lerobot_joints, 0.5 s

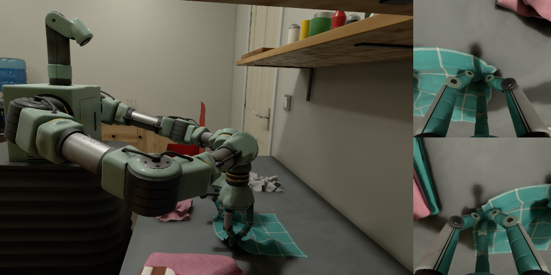R joints 76 38 -77 92 -140 116 140, 536 -222 39, 0 0 -100, 61 80 0, 1, tips 0 -5 147, 8 7 147, -8 6 146. L joints 75 0 -78 68 -147 116 160, 537 -61 19, 0 0 -100, -68 73 0, 3, tips 0 7 147, 10 -5 147, -8 -6 148. Torso joints 306. Base. Camera 386 -899 443, 10 98 -20, 100 -9 4
{"right_j1.pos": 75.8, "right_j2.pos": 38.4, "right_j3.pos": -76.9, "right_j4.pos": 92.0, "right_j5.pos": -139.7, "right_j6.pos": 115.9, "right_j7.pos": 140.4, "right_grip.pos": 1, "right_thumb_x.pos": 0.0, "right_thumb_y.pos": -4.7, "right_thumb_z.pos": 146.7, "right_index_x.pos": 7.5, "right_index_y.pos": 7.1, "right_index_z.pos": 146.6, "right_middle_x.pos": -8.3, "right_middle_y.pos": 6.3, "right_middle_z.pos": 146.1, "left_j1.pos": 75.2, "left_j2.pos": -0.5, "left_j3.pos": -78.4, "left_j4.pos": 68.3, "left_j5.pos": -147.2, "left_j6.pos": 116.4, "left_j7.pos": 160.4, "left_grip.pos": 2, "left_thumb_x.pos": 0.0, "left_thumb_y.pos": 6.6, "left_thumb_z.pos": 147.2, "left_index_x.pos": 10.1, "left_index_y.pos": -4.8, "left_index_z.pos": 146.7, "left_middle_x.pos": -7.9, "left_middle_y.pos": -6.4, "left_middle_z.pos": 147.5, "t1.pos": 306.4, "forward.pos": 0.0, "left.pos": 0.0, "turn_left.pos": 0.0}

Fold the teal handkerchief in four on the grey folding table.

{"right_j1.pos": 79.6, "right_j2.pos": 39.0, "right_j3.pos": -76.9, "right_j4.pos": 94.4, "right_j5.pos": -138.5, "right_j6.pos": 119.7, "right_j7.pos": 140.6, "right_grip.pos": 7, "right_thumb_x.pos": 0.0, "right_thumb_y.pos": 12.4, "right_thumb_z.pos": 136.3, "right_index_x.pos": -12.8, "right_index_y.pos": -7.7, "right_index_z.pos": 131.4, "right_middle_x.pos": 10.9, "right_middle_y.pos": -6.3, "right_middle_z.pos": 132.6, "left_j1.pos": 80.0, "left_j2.pos": 1.7, "left_j3.pos": -77.9, "left_j4.pos": 73.7, "left_j5.pos": -145.0, "left_j6.pos": 121.5, "left_j7.pos": 161.0, "left_grip.pos": 8, "left_thumb_x.pos": 0.0, "left_thumb_y.pos": -11.9, "left_thumb_z.pos": 136.5, "left_index_x.pos": -11.8, "left_index_y.pos": 6.8, "left_index_z.pos": 132.1, "left_middle_x.pos": 14.5, "left_middle_y.pos": 8.7, "left_middle_z.pos": 131.7, "t1.pos": 306.5, "forward.pos": -0.1, "left.pos": 0.2, "turn_left.pos": 0.0}
